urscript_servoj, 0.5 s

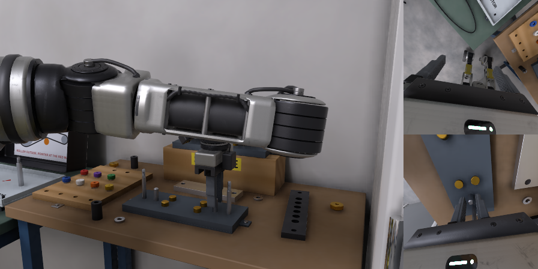R joints 106 113 -112 126 -99 88 -41, 241 -453 32, 0 0 -100, 82 -57 0, 23. L joints 122 46 -95 112 -63 98 -113, 368 167 244, 0 0 -100, 0 -100 0, 110. Torso joints 399. Base. Camera -522 -287 347, 96 -17 -21, -18 -98 0
servoj([1.8531, 1.9735, -1.9496, 2.1981, -1.7339, 1.5386, -0.7140]) # right
rq_move(203) # right
servoj([2.1233, 0.7979, -1.6564, 1.9478, -1.0972, 1.7161, -1.9718]) # left
rq_move(0) # left
set_torso([0.399])
set_base([0.000, 0.000, 0.0000])

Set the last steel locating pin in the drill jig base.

servoj([1.8936, 1.9783, -1.8808, 2.2086, -1.6842, 1.6340, -0.7158]) # right
set_base([0.000, 0.000, -0.0001])
